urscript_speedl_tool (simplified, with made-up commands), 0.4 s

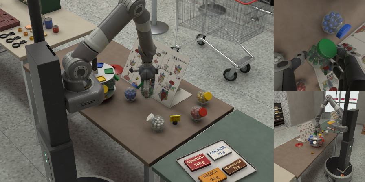R 48 1380 1964, 1 100 3, 10 -3 99, 70, tips 0 -49 176, 30 33 178, 0 44 178, -30 34 178. Base. Camera 1493, -1 58 82, 100 1 0

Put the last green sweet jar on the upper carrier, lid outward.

speedl(in_tool([0.119, 0.047, -0.159, -0.01, -0.02, 1.21]), a=5)
rq_move(162)
set_thumb([0.000, 0.000, 0.000])
set_index([0.000, 0.000, 0.000])
set_middle([0.000, 0.000, 0.000])
set_ring([0.000, 0.000, 0.000])
set_base([0.000, 0.000, 0.000])
